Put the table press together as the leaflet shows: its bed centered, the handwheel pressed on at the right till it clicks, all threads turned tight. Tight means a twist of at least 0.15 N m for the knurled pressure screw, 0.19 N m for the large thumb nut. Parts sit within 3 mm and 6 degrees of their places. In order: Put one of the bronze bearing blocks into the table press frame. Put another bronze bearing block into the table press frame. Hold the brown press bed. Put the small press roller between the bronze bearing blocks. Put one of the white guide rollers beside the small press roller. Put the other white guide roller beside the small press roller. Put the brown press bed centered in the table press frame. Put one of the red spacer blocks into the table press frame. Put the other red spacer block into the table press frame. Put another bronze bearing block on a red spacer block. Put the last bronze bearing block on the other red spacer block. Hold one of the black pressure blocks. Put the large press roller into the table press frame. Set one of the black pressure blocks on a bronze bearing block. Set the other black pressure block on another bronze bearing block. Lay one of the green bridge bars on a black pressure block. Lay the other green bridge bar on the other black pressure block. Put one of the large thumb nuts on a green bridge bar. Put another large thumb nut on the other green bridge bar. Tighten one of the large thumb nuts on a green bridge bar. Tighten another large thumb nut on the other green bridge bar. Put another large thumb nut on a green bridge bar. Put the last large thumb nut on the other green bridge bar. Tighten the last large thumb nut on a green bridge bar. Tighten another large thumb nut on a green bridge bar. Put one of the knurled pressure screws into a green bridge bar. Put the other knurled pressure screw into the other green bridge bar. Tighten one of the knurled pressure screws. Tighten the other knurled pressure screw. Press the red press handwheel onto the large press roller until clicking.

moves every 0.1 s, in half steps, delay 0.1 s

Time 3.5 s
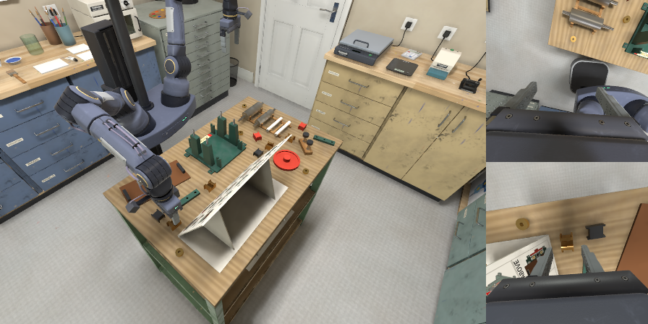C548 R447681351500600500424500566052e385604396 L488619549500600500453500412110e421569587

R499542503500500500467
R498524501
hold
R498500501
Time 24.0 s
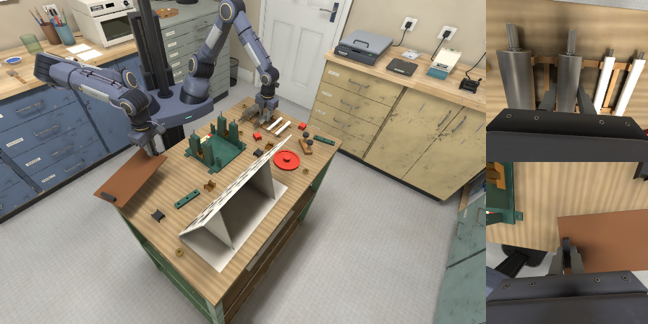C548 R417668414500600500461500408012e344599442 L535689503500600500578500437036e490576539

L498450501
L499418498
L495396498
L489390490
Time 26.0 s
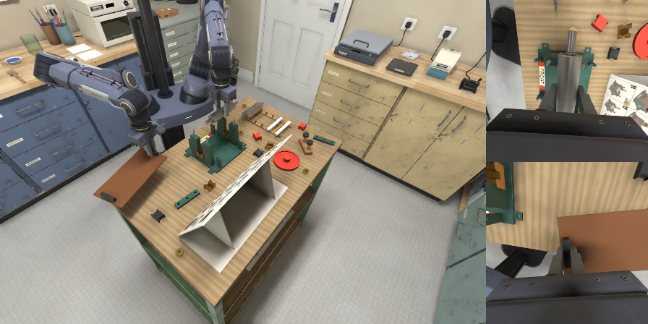C548 R417668414500600500461500408012e344599442 L481649451500600501578500437036e470572526

L465552468
L485550487
L496538500
L500516504
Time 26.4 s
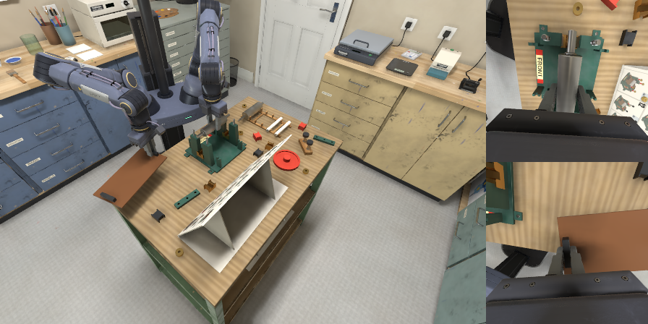C548 R417669414500600500461500408012e344599442 L476661446500600500578500437036e468575519

hold
hold
L502492504
hold
L501506502
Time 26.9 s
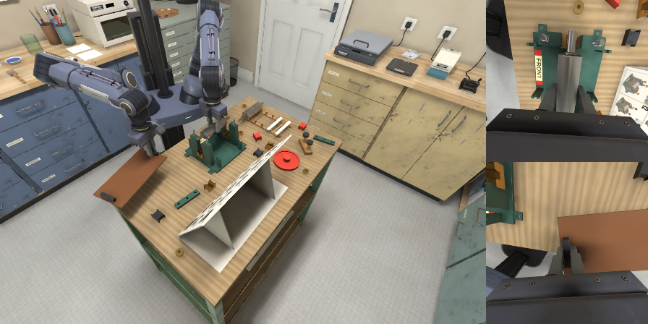C548 R417668414500600500461500408012e344599442 L476662446500600500578500437036e468575519

L501528502
L500550504
L500564504
L500556504
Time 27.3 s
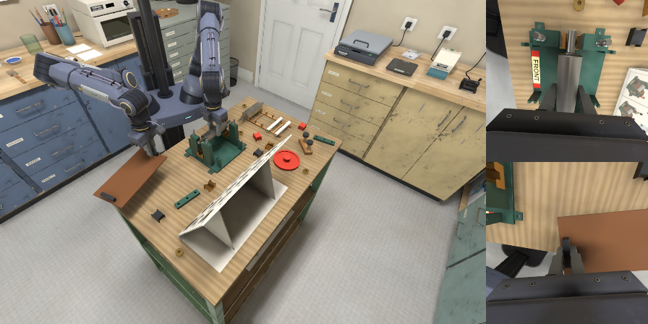C548 R417668414500600500461500408012e344599442 L476671446500600500578500437036e469577515

L499540503
L499522503
L499512503
L502508504
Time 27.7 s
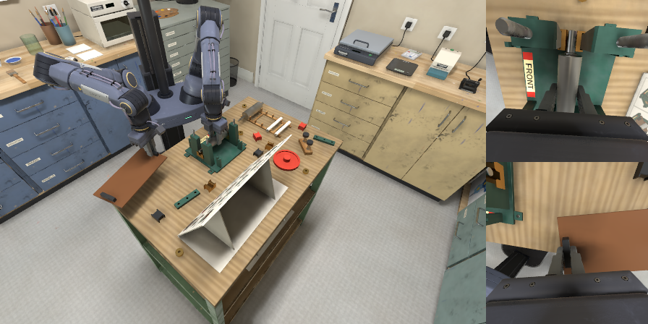C548 R417668414500600500461500408012e344599442 L476680446500600500578500437036e469579512

L501510502
L499506503
L499498503
hold
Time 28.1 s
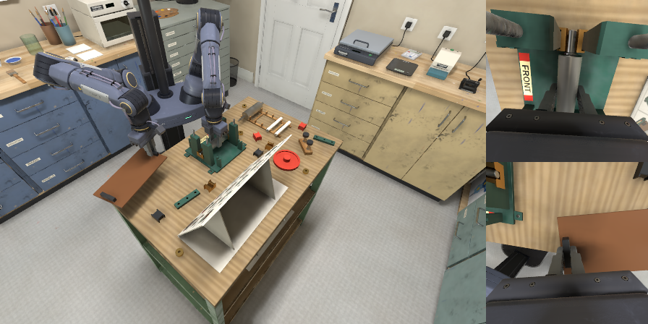C548 R417668414500600500461500408012e344599442 L476683446500600500578500437036e469580511

hold
L499500503500500500510
hold
hold
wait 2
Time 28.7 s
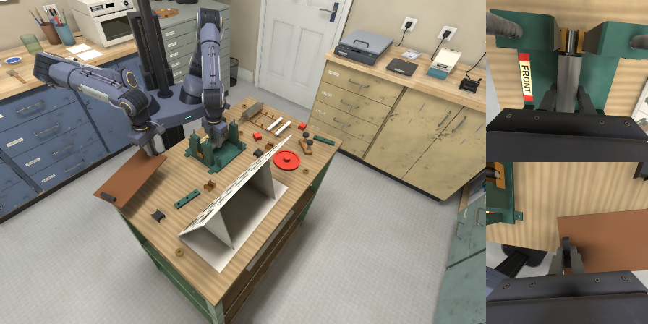C548 R417669414500600500461500408012e344599442 L476683446500600500578500437043e469580511

hold
L502494504
L502474504
L504454500500500500494
